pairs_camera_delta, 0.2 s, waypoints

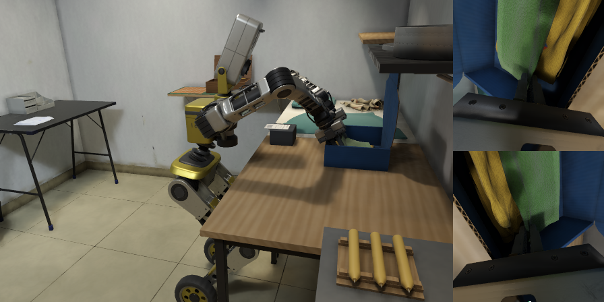R 462 1 1395, 53 84 12, 78 -43 -45, 8. L 527 -65 1572, 54 83 13, -78 44 45, 7. Base. Camera 1307, -4 -94 -34

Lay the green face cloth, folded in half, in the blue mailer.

R: position x=+2 y=-1 z=-1 rotation rx=+0.4 ry=-0.4 rz=+1.0 grip=+7 | L: position x=+2 y=-2 z=-1 rotation rx=+0.0 ry=-0.5 rz=+1.3 grip=+8 | base forward=+0 left=+0 turn_left=+0.0
